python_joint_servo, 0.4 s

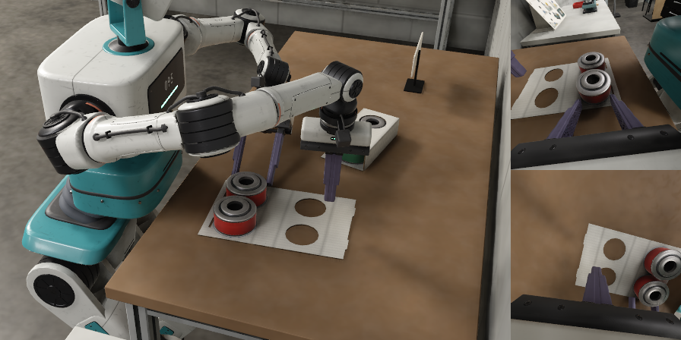R joints 113 17 -108 80 -63 81 -37, 496 -49 76, -2 6 -100, -100 -9 1, 0. L joints 61 65 -72 135 100 -47 -32, 312 46 23, 0 -77 -64, -100 1 0, 68. Torso joints 270. Base. Camera 603 -1158 872, -19 81 -56, 97 23 1
right.servo_j([1.978, 0.289, -1.884, 1.399, -1.102, 1.418, -0.646])
right.gripper.move(0.000)
left.servo_j([1.073, 1.139, -1.254, 2.360, 1.744, -0.822, -0.554])
left.gripper.move(0.068)
torso.move(0.270)
base.move(0.000, 0.000, 0.000)

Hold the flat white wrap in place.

right.servo_j([1.849, 0.080, -1.914, 1.003, -1.162, 1.461, -0.848])
left.servo_j([1.043, 1.134, -1.272, 2.347, 1.718, -0.802, -0.576])
